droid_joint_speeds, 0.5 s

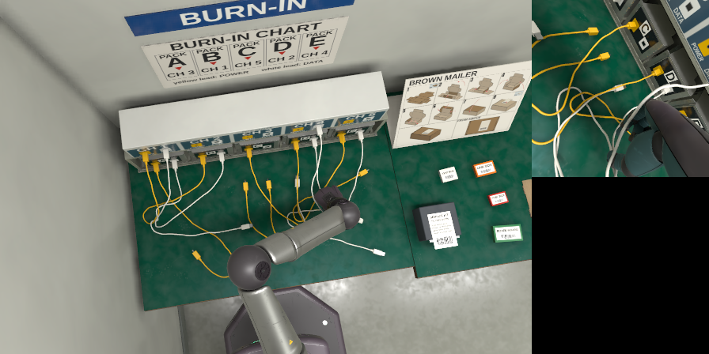R joints -12 62 -57 100 -92 -54 70, 505 -199 101, -23 -21 -95, 89 35 -30, 14, tips 15 27 125, 15 67 126, 7 44 74, -10 41 66, -21 39 59. Torso joints 698. Base. Camera 363 34 1581, 18 -4 -98, -17 -99 0

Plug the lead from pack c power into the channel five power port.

[-0.27, -0.17, 0.10, 0.42, 0.42, 0.26, 0.82, 0.86, 0.000, 0.000, 0.000, 0.000, 0.000, 0.000, 0.000, 0.000, 0.000, 0.000, 0.000, 0.000, 0.000, 0.000, 0.000, 0.001, 0.000, 0.000, -0.002]
